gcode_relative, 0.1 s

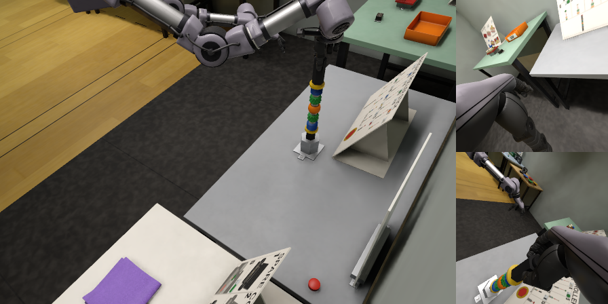R 608 -343 1108, 0 0 -100, 35 93 0, 27, tips 15 25 124, 22 67 125, 5 67 125, -11 40 64, -27 37 58. L 612 171 848, 0 0 -100, -100 0 0, 96, tips 15 12 123, 26 -105 124, 5 -106 125, -16 -106 122, -40 -102 103. Base. Camera 194 -1187 1705, 8 68 -73, 97 -21 -8

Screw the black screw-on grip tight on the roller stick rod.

T1 G91 G1 X0.0 Y0.0 Z0.0 A0.0 B0.0 C-5.0 S11.9
T1 M100 (ring) 0.0 0.0 -1.6
